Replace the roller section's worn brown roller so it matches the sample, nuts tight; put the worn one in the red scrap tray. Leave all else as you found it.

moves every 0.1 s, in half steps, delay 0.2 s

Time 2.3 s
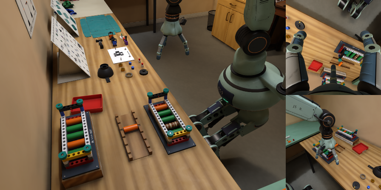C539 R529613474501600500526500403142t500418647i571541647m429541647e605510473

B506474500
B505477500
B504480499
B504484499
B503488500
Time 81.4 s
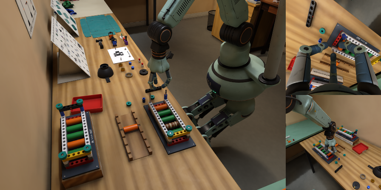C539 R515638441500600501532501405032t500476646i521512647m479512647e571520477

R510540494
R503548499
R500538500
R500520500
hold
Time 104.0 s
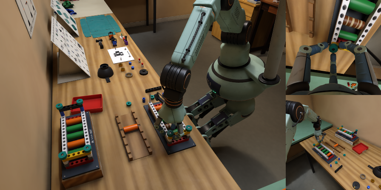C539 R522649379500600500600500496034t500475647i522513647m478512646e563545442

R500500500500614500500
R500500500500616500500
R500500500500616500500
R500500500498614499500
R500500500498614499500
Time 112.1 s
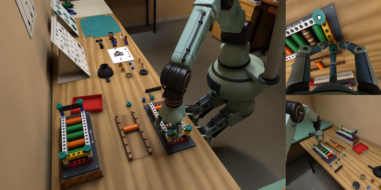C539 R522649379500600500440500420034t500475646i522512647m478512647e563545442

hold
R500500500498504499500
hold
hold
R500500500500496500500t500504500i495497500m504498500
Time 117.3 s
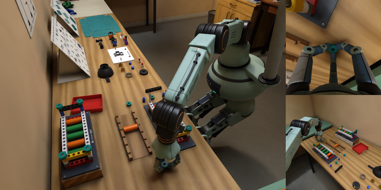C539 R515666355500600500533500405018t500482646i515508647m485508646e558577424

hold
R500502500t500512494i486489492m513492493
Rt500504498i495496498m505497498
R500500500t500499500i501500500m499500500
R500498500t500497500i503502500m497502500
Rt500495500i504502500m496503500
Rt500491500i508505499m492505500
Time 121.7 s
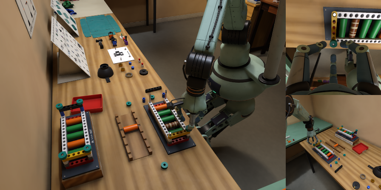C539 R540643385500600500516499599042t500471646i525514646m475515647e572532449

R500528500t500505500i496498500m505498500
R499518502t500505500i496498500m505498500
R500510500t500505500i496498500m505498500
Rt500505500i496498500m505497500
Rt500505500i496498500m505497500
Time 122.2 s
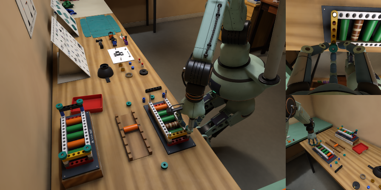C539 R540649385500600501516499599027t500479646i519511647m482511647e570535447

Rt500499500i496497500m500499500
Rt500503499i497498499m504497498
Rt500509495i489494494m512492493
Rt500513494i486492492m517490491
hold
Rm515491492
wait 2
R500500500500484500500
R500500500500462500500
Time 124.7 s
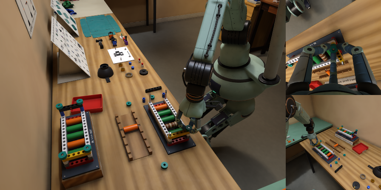C539 R540649385500600500449500414019t500483646i515509646m485509647e570535447

R500500500500386500500
R500498500502384501500
R500498500502386501500i483487489
R500500500500386500500
R500500500500386500500
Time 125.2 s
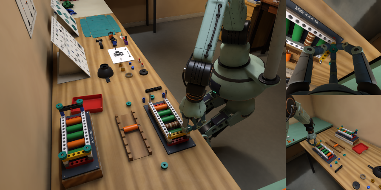C539 R540649385500600501551501414019t500483646i515509646m485509647e570535447

R500498500500388500500
R500498500500384500500
R500500500500386500500
R499500502502386501500
R499498502502386501500
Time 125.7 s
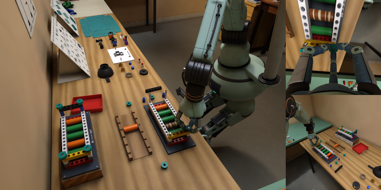C539 R540649385500600500600500505019t500483646i515509646m485509647e570535447

R500498500500396500500
R500500500500434500500
hold
R500498500500496500500t500514494i486488491m517489490
Rt500511495i489490493m514491492
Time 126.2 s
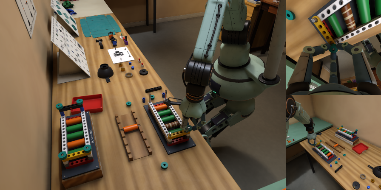C539 R540649385500600501564499577018t500483646i515509646m485509647e570535447

hold
Rt500509496i491492495m511493494
R500500500500502500500t500503499i497497499m504498499
R499500502500506500500t500499500i501501500m499501500
R499500502500514500500t500497500i502502500m497502500
R500500500500528500500t500495499i504503499m496502499
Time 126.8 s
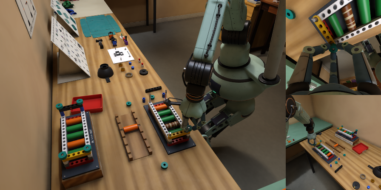C539 R541649385500600501564499577020t500482647i516509646m484509647e570535447

R500500500500564500500t500494500i506503500m495503500
R500500500500596500500i504502500m496502500
R500500500500610500500
R500500500500614500500
R500500500500614500500
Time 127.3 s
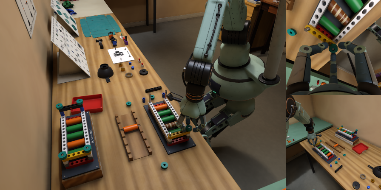C539 R540649385500600500592500540032t500475647i521512646m479512647e570535447

R500500500500616500500
R500500500500614500500
R500500500500616500500
R500500500500616500500
R500500500500616500500
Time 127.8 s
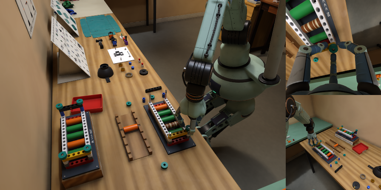C539 R540649385500600500578500438034t500475647i522512646m478513647e571535447

R500500500500614500500
R500500500498616499500
R500500500498616499500
R500500500500614500500
R500500500500614500500
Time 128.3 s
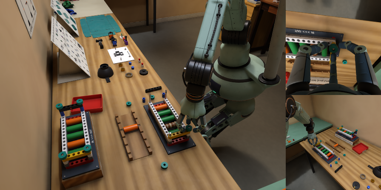C539 R540649385500600500481500402034t500475647i522512646m478513647e571535447

R500500500500616500500
R500500500500614500500
R500500500500614500500
R500500500500614500500
R500500500500616500500
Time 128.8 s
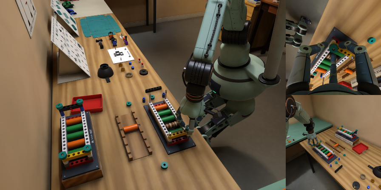C539 R540649385500600501404500471034t500475647i522512646m478513647e571535447

R500500500500614500500
R500500500499614502500
R500500500499616502500
R500500500500614500500
R500500500500616500500
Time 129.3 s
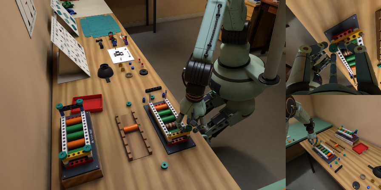C539 R540649385500600501430499571034t500475647i522512646m478513647e570535447

R500500500500606500500
R500500500500568500500
hold
hold
hold
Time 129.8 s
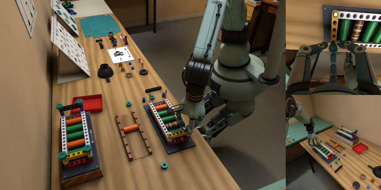C539 R540649385500600501516499599034t500475647i522512646m478513647e570535447

R500500500500498500500t500505500i496498500m505497500
R500500500500496500500
R500500500500494500500t500505500
R500500500500490500500t500505500i496498500m505497500
R500500500500484500500t500505500m505497500
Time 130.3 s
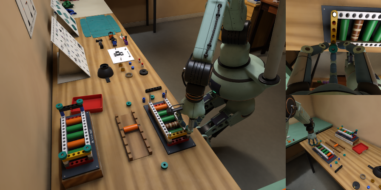C539 R540649385500600501515499599026t500479647i519511646m482511647e570535447

R500500500500474500500t500501500i496498501m501499500
R500500500500440500500i496498500
R500502500500404500500t500506498i496497498m508496497
R500502500500390500500t500513495i489492493m516493492
R500500500500386500500t500518491i483488488m523489487
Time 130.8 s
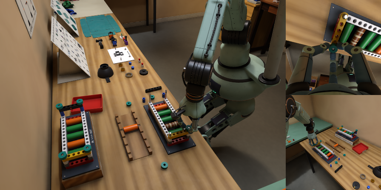C539 R540649385500600501478499598022t500480647i515510647m482509648e570535447

R500500500500384500500t500518491i482487488m523489486
R500500500500384500500
R500498500500384500500i483486488
R500500500500386500500t500516492
R500500500500384500500
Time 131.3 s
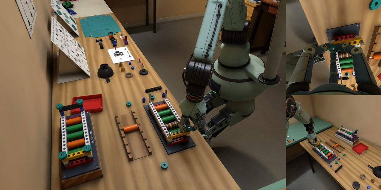C539 R540649385500600501404500528018t500483647i514510646m485509647e571535447

R500498500500384500500
R500498500501386498500
R500500500501388498500
R500500500500384500500
R500498500500386500500
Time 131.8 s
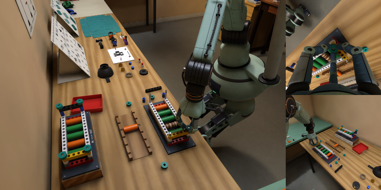C539 R540649385500600501431501428018t500483647i514510646m485509647e570535447

R502498501500384500500
R502500501500386500500
R502500501500388500500
R502498501500386500500
R500498500500384500500
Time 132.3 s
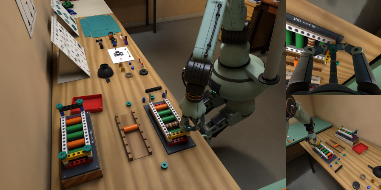C539 R540649385500600500531500405018t500483647i514510646m485509647e570535447

R500500500500386500500
R502500501500384500500i483485488m521489488
R502498501500384500500
R499498502500386500500
R499500502499386502500
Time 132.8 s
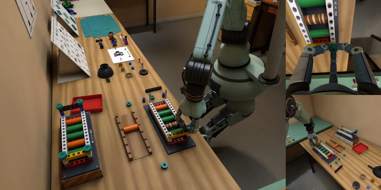C539 R540649385501600501599500483018t500483647i514509646m485509647e570535447

R499500502499388502500
R500498500500394500500
R500500500500432500500
R499500502500476500500
Rt500514493i486487490m518490490
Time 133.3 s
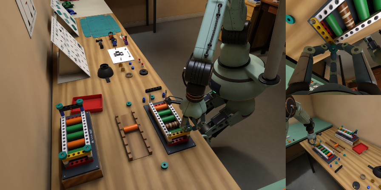C539 R541649385500600500567500574018t500483647i515509646m485509647e571535447

Rt500513494i488488492m516491492
Rt500510495i490490493m513493493
R500500500500504500500t500504498i496497498m505498498
R500500500500506500500t500499500i501501500m500501500
R498500499500514500500t500497500i502502500m498502500
R498500499500528500500t500495500i504502500m496503500
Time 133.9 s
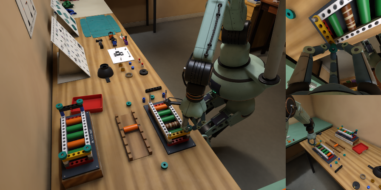C539 R541649385500600500564500577019t500482647i515509646m485509647e571534447

R499500502500564500500t500493500i506503500m494503499
R500500500500598500500t500496500i505502500
R500500500500610500500m497501500
R500500500500614500500i501500500
R500500500500616500500
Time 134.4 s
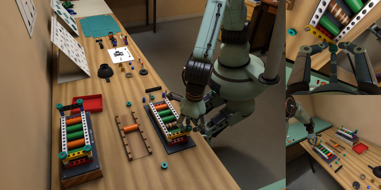C539 R540649385500600500592500540033t500475647i521512646m479512646e570534447

R500500500500616500500
R500500500500616500500
R500500500500614500500
R500500500500614500500
R500500500498616499500
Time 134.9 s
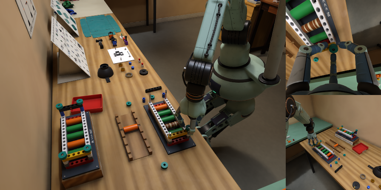C539 R540649385500600500578501437034t500475647i522513646m478513647e571534447

R500500500498616499500
R500500500501614498500
R500500500501614498500
R500500500500614500500
R500500500500616500500
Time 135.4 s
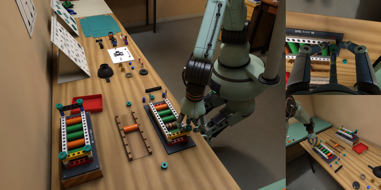C539 R540649385500600501481501402034t500475647i522513646m478513647e570535447

R500500500500614500500
R500500500500616500500
R500500500499616502500
R500500500499612502500
R502500501500614500500
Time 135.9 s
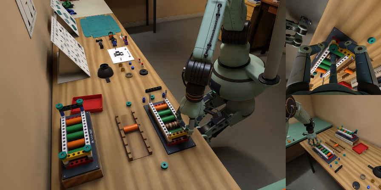C539 R540649385500600501404501472034t500475647i522513646m478513647e570535447

R500500500500616500500
R500500500500614500500
R500500500500614500500
R500500500500614500500
R500500500500614500500
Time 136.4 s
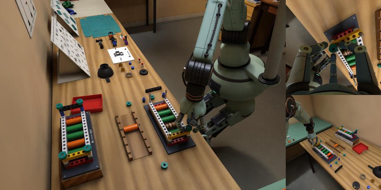C539 R540649385500600501430499571034t500475647i522513646m478513647e571535447

R500500500499608502500
R500500500499568502500
hold
hold
hold
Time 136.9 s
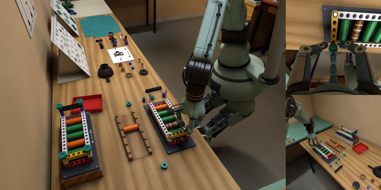C539 R540649385500600500516500599034t500475647i522513646m478513647e571534447

R500500500500498500500t500506500i496498501m505497500
R500500500500496500500
R500500500500494500500t500506500i496498500m505497500
R500500500500490500500t500506500i495497500m505497500
R500500500500484500500t500501500i495497500m505497500
